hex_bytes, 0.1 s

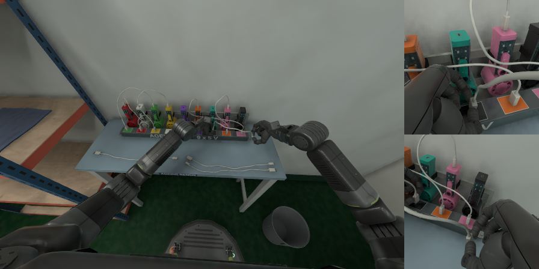R 220 462 377, -41 91 10, 6 -8 99, 1, tips 18 35 106, 18 58 108, 7 45 63, -10 43 56, -22 42 50. L 55 529 481, 61 79 7, 0 10 -100, 3, tips 18 -34 106, 19 -60 108, 6 -45 63, -10 -43 56, -22 -42 51. Base. Camera 580, 0 76 65, 100 0 0

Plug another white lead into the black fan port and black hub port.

800800800800800800FFF80080080080080080080080080080080080080080080080280B800800800800FFF800800800800800800800800800800800800800800800800800800
